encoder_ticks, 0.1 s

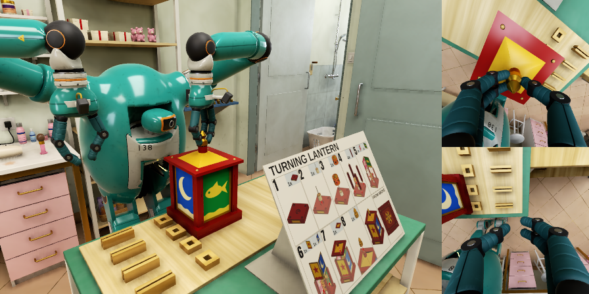R joints 122 91 -93 121 114 -88 141, 370 -284 261, 0 0 -100, 2 -100 0, 16, tips 0 -17 145, 12 16 147, -12 16 147. L joints 120 43 -83 98 -67 86 18, 410 5 253, -1 -1 -100, 47 -88 0, 16, tips 0 17 144, 12 -17 145, -12 -17 146. Torso joints 470. Base. Camera 1000 -416 459, -74 61 -30, 64 77 -1
3436,3087,986,3430,3343,1048,3658,16,0,-17,145,12,16,147,-12,16,147,3417,2533,1107,3164,1291,3022,2249,16,0,17,144,12,-17,145,-12,-17,146,470,0,0,2048

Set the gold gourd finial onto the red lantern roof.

3437,3087,987,3430,3343,1048,3658,16,0,-17,145,12,16,147,-12,16,147,3391,2531,1141,3172,1266,3044,1957,2,0,-2,136,12,-2,140,-12,-1,140,469,0,0,2048
